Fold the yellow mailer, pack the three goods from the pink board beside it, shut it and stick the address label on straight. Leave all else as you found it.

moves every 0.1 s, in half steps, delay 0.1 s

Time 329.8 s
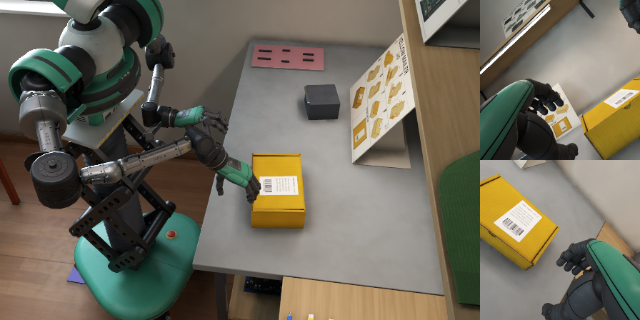C544 R497753480489599500599511508060t515509625i521585625m504585625r488585621l473586609e403696437 L481761551577562484439578513060t515491624i521416625m504415625r487415622l473413610e428752645

L503496518
R500500497
hold
hold
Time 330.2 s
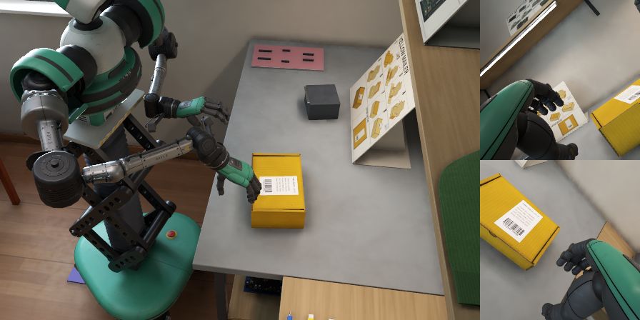C544 R497753480488599500599512508060t515509625i521585625m504585625r488585621l473586609e404696437 L482760555577562484439578513060t515491624i521416625m504415625r487415622l473413610e429747653

hold
L502500504
R502500501 L502500504
hold
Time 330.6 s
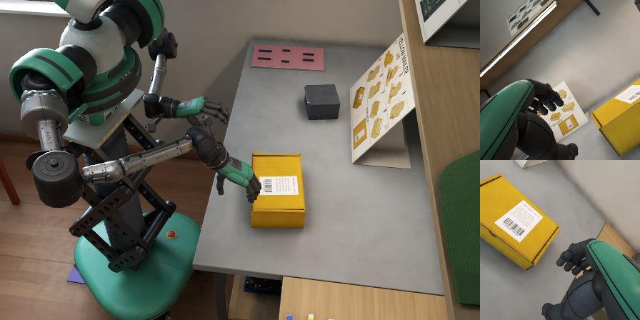C544 R497753481488599499599512508060t515509625i521585625m504585625r488585621l473586609e404696437 L482760556577562485439579513060t515491624i521416625m504415625r487415622l473413610e429747653

hold
hold
hold
hold
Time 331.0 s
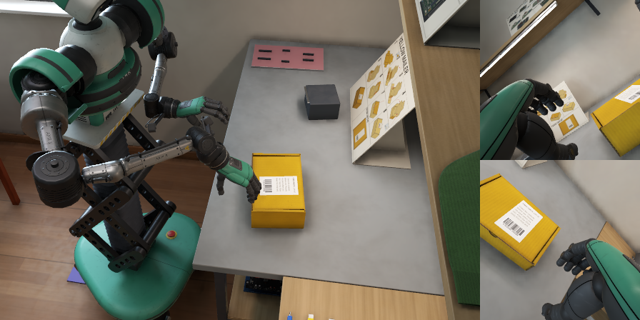C544 R497753481488599499599512508060t515509625i521585625m504585625r488585621l473586609e404696437 L482760556577562485439579513060t515491624i521416625m504415625r487415622l473413610e429747653

hold
hold
hold
hold
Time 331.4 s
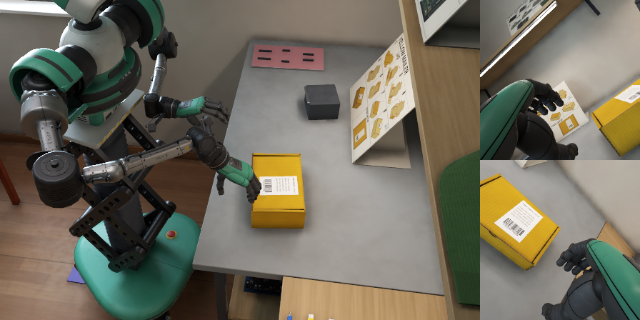C544 R497753481488599499599512508060t515509625i521585625m504585625r488585621l473586609e404696437 L482760556577562485439579513060t515491624i521416625m504415625r487415622l473413610e429747653

done
